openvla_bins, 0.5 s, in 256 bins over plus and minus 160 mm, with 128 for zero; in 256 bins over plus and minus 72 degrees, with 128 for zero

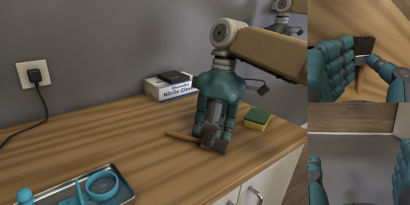R 640 -238 1133, 1 90 44, -85 24 -48, 156, tips 0 -96 181, 43 93 184, 14 93 184, -14 93 184, -43 93 184. L 159 88 585, -11 96 26, -36 21 -91, 24, tips 0 30 180, 43 -20 183, 14 -20 183, -14 -20 183, -43 -20 183. Camera 369, 0 -90 -44

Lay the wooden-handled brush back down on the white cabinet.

128 128 128 128 128 128 255 128 128 128 128 128 128 128 128 128 128 128 128 128 128 128 128 128 128 128 128 128 51 128 145 133 128 121 129 128 120 129 128 121 129 128 121 130
